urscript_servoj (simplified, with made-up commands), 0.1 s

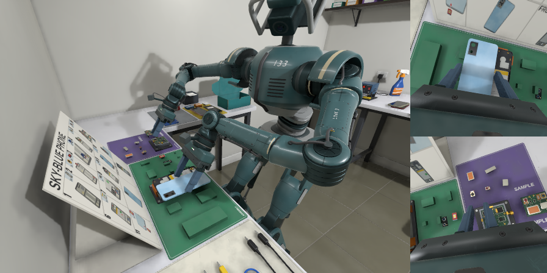R joints 75 64 -87 122 -134 70 70, 493 -263 84, 57 -4 -82, -6 -100 0, 22. L joints 67 29 -82 108 -144 85 78, 513 74 56, 56 0 -83, 0 -100 0, 74. Torso joints 352. Base. Camera 696 536 454, -45 -77 -45, -86 51 -2
right: servoj([1.3151, 1.1130, -1.5263, 2.1224, -2.3362, 1.2140, 1.2135])
right: rq_move(204)
left: servoj([1.1678, 0.5062, -1.4228, 1.8866, -2.5052, 1.4906, 1.3548])
left: rq_move(84)
set_torso([0.352])
set_base([0.000, 0.000, 0.0000])

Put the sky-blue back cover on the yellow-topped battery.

left: servoj([1.1669, 0.4081, -1.4307, 1.8297, -2.5239, 1.5186, 1.3814])
left: rq_move(89)
